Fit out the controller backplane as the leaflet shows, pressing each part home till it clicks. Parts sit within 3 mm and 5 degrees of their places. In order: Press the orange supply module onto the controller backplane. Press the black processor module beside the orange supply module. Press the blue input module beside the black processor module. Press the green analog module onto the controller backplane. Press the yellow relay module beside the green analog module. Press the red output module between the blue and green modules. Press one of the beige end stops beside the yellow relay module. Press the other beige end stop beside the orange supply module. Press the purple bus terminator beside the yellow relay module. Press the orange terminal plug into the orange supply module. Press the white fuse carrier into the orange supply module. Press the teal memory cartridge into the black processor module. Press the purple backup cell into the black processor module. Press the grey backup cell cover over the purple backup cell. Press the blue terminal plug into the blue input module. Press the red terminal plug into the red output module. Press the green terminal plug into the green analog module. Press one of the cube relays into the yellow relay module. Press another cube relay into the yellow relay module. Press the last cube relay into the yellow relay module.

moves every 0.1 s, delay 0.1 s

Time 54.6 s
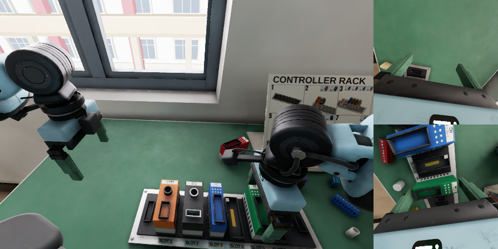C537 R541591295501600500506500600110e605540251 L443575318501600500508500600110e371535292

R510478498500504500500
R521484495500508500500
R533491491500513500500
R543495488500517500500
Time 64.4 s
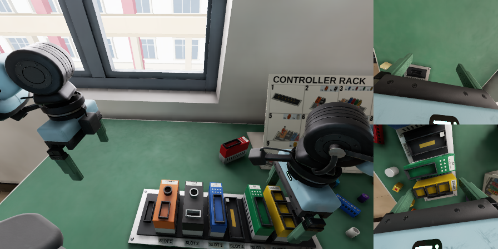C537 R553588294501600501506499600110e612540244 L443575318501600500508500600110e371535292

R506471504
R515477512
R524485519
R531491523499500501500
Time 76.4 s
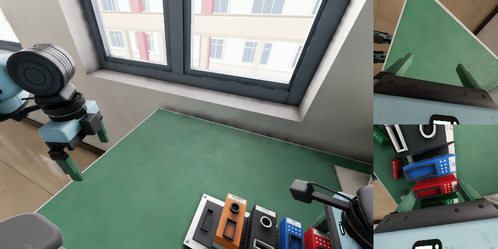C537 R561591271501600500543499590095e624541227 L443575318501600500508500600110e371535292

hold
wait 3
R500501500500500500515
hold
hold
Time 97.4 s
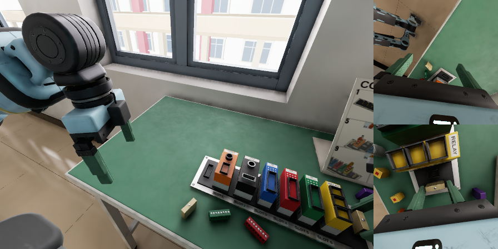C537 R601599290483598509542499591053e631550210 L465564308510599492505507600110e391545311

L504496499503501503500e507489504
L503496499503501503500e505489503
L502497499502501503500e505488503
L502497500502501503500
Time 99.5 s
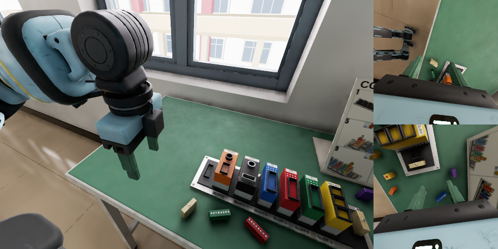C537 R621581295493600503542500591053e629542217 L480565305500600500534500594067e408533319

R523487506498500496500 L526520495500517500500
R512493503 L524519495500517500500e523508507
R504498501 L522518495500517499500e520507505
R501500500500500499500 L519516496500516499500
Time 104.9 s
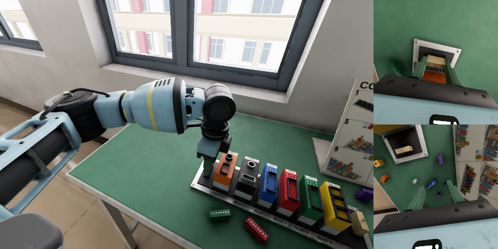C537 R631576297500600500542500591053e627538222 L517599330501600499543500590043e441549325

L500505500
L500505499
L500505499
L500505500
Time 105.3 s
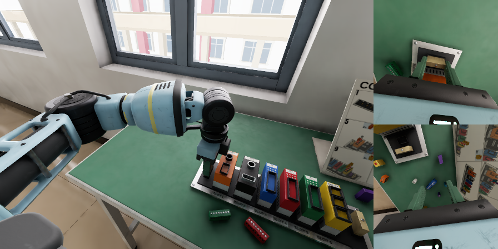C537 R631576297500600500542500591053e627538222 L517601330501600500542500591043e441550325

L500508500
L500510500
L500512500
L500514499
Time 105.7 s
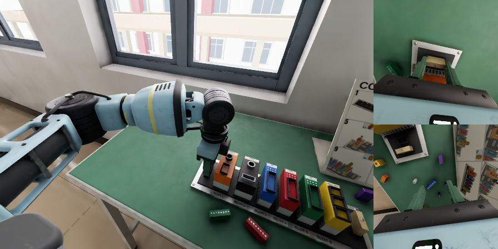C537 R631576297500600500542500591053e627538222 L517601331501600500543500591043e441551325

L500515499
L501501501500500500500
hold
hold
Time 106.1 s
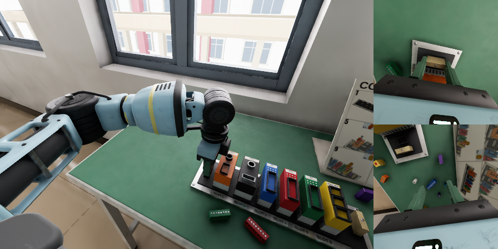C537 R631576297500600500542500591053e627538222 L517601330500600500543500590043e441551325

hold
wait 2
L501501500
L501502500500500500510
hold
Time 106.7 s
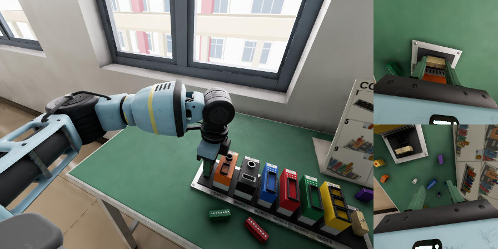C537 R631576297500600500542500591053e627538222 L517601330500600500543500590043e441551325

hold
hold
R500499500 L499498500
R498494503 L498489500
R497489506500501500495 L495479503
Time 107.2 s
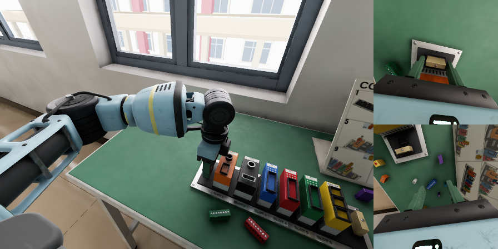C537 R631576297500600500542500591053e627538222 L517601330500600500543500590053e441551325

R497491506500508500500 L482478510
R498497505500517500500 L468481517
R498501505500523500500 L459484522
R497502505500525500500 L455484524e460490496
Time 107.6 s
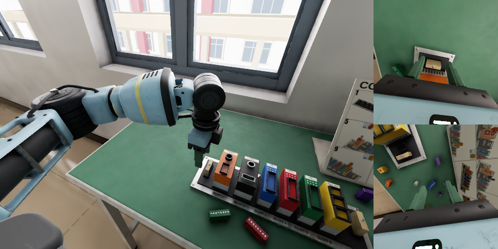C537 R630573299500600500553500585048e625537225 L509593334501600500542500591053e434547325

R497503505500526500500 L453484525
R497504506500527499500 L453483525
R497506506500527499500 L453483526
R496506507500527500500 L454483526500499501500
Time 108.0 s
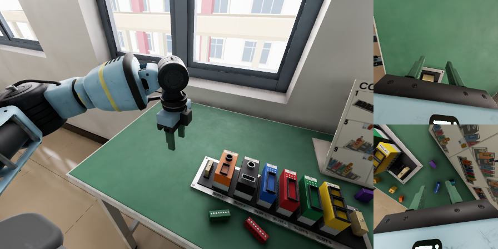C537 R629574302500600500582500557048e624537227 L489586345501600500543500590053e417544323

R496506507500527500500 L453484525
R496506507500527500500 L455484524e475492490
R497506507500527500500 L463487520
R497506507500527500500 L474491514
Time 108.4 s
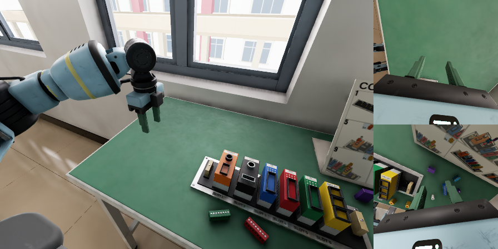C537 R627577305500600500598500519048e623539230 L469579356501600500542500591053e405542318

R497507506500527500500 L486496508
R498506505500527500500
R498506504500526500500 L500500500
R498506505500523500500 L500500500
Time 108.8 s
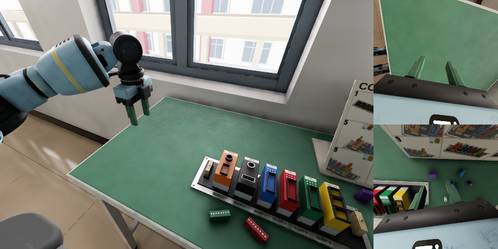C537 R626580308500600500597500478048e621540232 L461576360501600500542500591053e401541317

R497507506500516500500
R496509506500508500500
R498510504
R499507502
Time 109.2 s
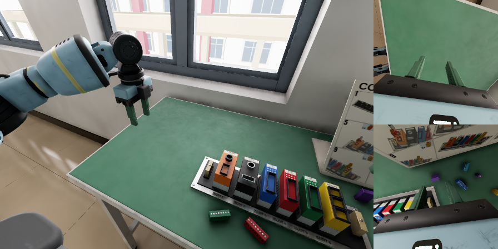C537 R625583310500600500589500454048e620541234 L461576360500600500542500591053e401541317

R499504501500500500500
R500501500
hold
hold
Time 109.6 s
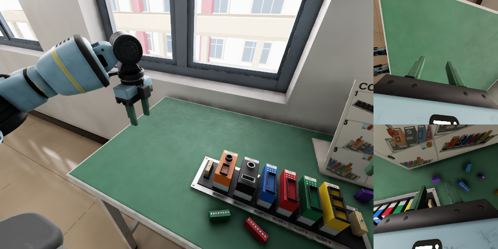C537 R624586311500600500589500454048e620542235 L461576360500600500542500591053e401541317

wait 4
L500500499
hold
hold
hold
R498508497500496500500 Le501505501
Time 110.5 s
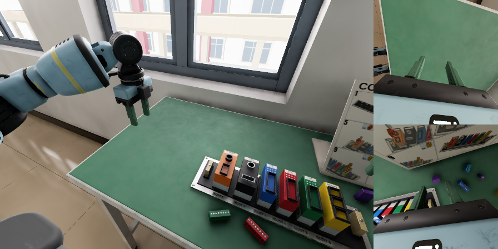C537 R624585311500600500589500454048e620542235 L461576360500600500542500591053e401541317

R496516495500493500500
R496525494500494500500 L500499500
R498528496500496500500
R499530497
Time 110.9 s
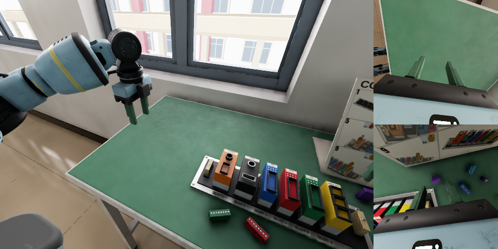C537 R623590309500600500592500460048e621545232 L461575360501600500542500591053e401541317

R499523499500499500500
R499515500
R500509500
hold
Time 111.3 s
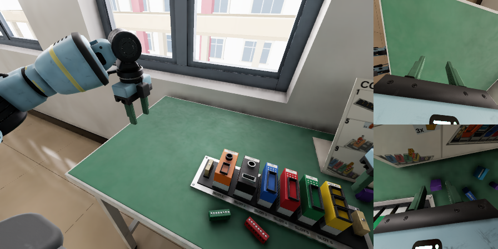C537 R623601308500600500593500462048e622550231 L461575360500600500542500591053e401541317

R500501500
hold
hold
R500500500500500500460
R500500500500500500460
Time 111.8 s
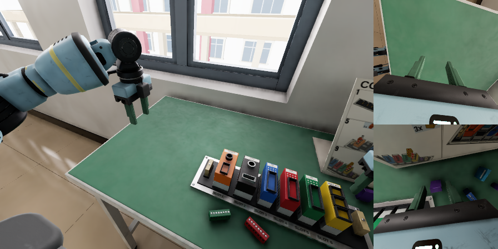C537 R623602308500600500593500462048e622550231 L461575360500600500542500591053e401541317

R500500500500500500460
hold
R500498500
R500488500
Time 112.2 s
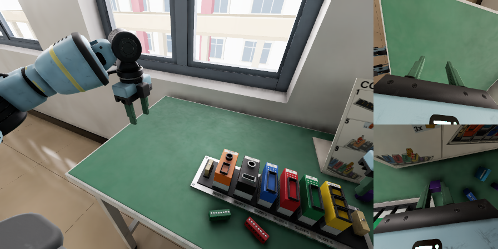C537 R623602308500600500593500462025e622550231 L461575360500600500542500591053e401541317

R498476499
R492467496500503500500
R486465493500508500500
R485474493500517500500
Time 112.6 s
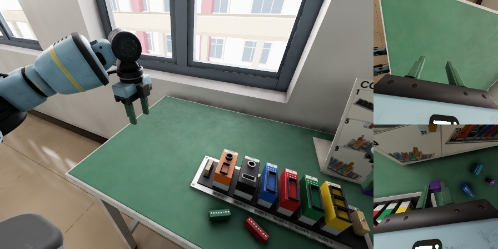C537 R620590307500600500591500459025e623545230 L461575360500600500542500591053e401541317

R487486493499525500500
R488494494499528500500
R488495494500528500500
R486496493500527500500
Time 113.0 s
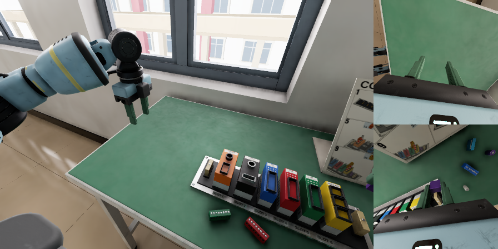C537 R615585304501600500574499432025e623544229 L461575360500600500542500591053e401541317

R485497492500528501500
R484499491499528501500
R483500491499528500500e502497496
R483500491500528500500
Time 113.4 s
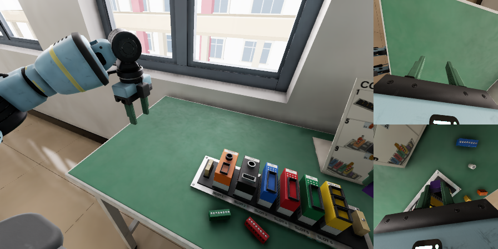C537 R609583301500600500539500408025e625544227 L461575360500600500542500591053e401541317

R483499491500528500500
R483499491499528500500 L500500500
R482500491499528500500
R483501491500528500500
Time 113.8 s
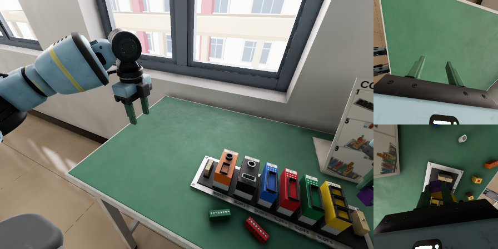C537 R600583296501600500492500400025e625543225 L461575360500600500542500591053e401541317

R485502492500526500500
R488507494500519501500
R492514496500511501500
R497521498500505500500
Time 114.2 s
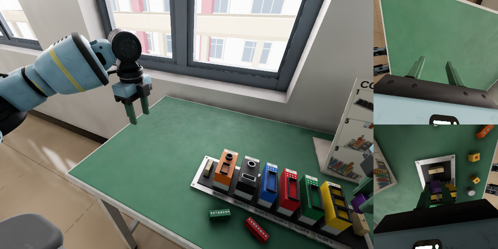C537 R594585294500600500462500408025e626544224 L461575360500600500542500591053e401541317

R499523499
R500517499
R500510500
hold
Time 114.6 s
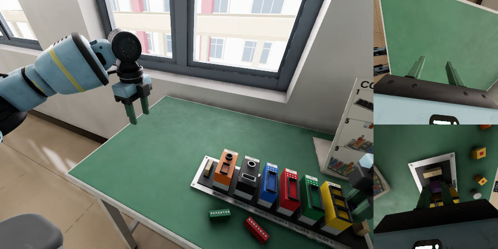C537 R594593293500600500457500410025e626548223 L461575360500600500542500591053e401541317

R500501500
hold
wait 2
R500501500
R501503500
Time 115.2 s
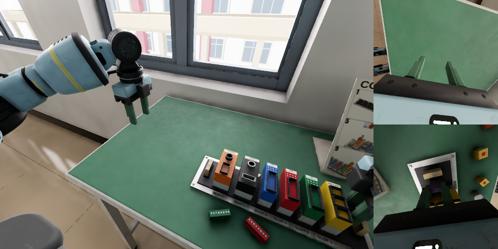C537 R594594293500600500458500409025e626549223 L461575360500600500542500591053e401541317

R501505500500501500500
R500505500
R500505500
R500505500
